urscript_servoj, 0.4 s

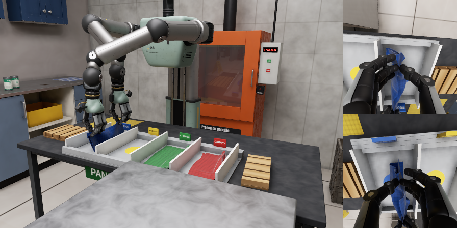R joints 99 2 -122 92 -58 8 81, 483 19 107, 0 0 -100, -15 99 0, 0, tips 0 -10 144, 23 18 147, 0 6 144, -23 18 147. L joints 93 -1 -129 51 -55 27 -111, 661 42 102, 1 -8 -100, 15 -98 8, 0, tips 0 8 144, 23 -18 147, 0 -10 144, -23 -18 147. Torso joints 817. Base. Camera 1359 950 460, -79 -56 -25, -58 81 1
servoj([1.7325, 0.0283, -2.1326, 1.6113, -1.0072, 0.1363, 1.4215]) # right
rq_move(255) # right
set_thumb([0.000, -0.010, 0.144]) # right
set_index([0.023, 0.018, 0.147]) # right
set_middle([0.000, 0.006, 0.144]) # right
set_ring([-0.023, 0.018, 0.147]) # right
servoj([1.6219, -0.0152, -2.2503, 0.8957, -0.9528, 0.4748, -1.9329]) # left
rq_move(255) # left
set_thumb([0.000, 0.008, 0.144]) # left
set_index([0.023, -0.018, 0.147]) # left
set_middle([0.000, -0.010, 0.144]) # left
set_ring([-0.023, -0.018, 0.147]) # left
set_torso([0.817])
set_base([0.000, 0.000, 0.0000])

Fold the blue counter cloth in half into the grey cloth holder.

servoj([1.7083, 0.0046, -2.1368, 1.5799, -1.0020, 0.1283, 1.4182]) # right
set_thumb([0.000, 0.003, 0.137]) # right
set_middle([0.000, -0.011, 0.135]) # right
set_ring([-0.023, 0.018, 0.146]) # right
servoj([1.6186, -0.0143, -2.2568, 0.8931, -0.9513, 0.4704, -1.9360]) # left
set_thumb([0.000, -0.006, 0.137]) # left
set_index([0.023, -0.019, 0.147]) # left
set_middle([0.000, 0.008, 0.136]) # left
set_ring([-0.023, -0.019, 0.147]) # left
set_base([0.000, 0.000, 0.0001])
